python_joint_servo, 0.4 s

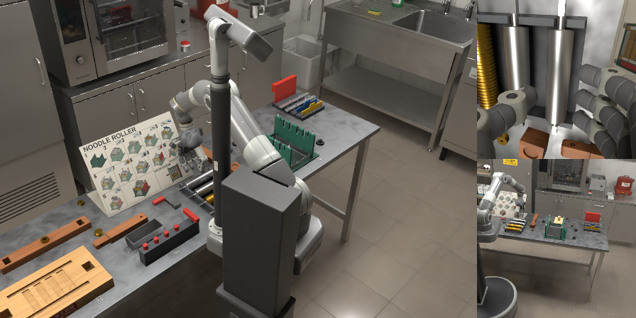R joints -75 52 -9 74 -18 81 -36, 281 560 946, -5 -24 -97, 18 95 -25, 42, tips 0 -34 176, 30 31 178, 0 32 178, -30 31 178. Torso joints 816. Base. Camera -876 -477 2115, 66 47 -59, 58 -81 1
arm.servo_j([-1.305, 0.903, -0.152, 1.299, -0.322, 1.416, -0.633])
arm.gripper.move(0.042)
arm.move_thumb(0.000, -0.034, 0.176)
arm.move_index(0.030, 0.031, 0.178)
arm.move_middle(0.000, 0.032, 0.178)
arm.move_ring(-0.030, 0.031, 0.178)
torso.move(0.816)
base.move(0.000, 0.000, 0.000)

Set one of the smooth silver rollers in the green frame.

arm.servo_j([-1.302, 0.906, -0.149, 1.306, -0.314, 1.399, -0.629])
arm.move_thumb(0.000, -0.035, 0.176)
arm.move_ring(-0.030, 0.032, 0.178)
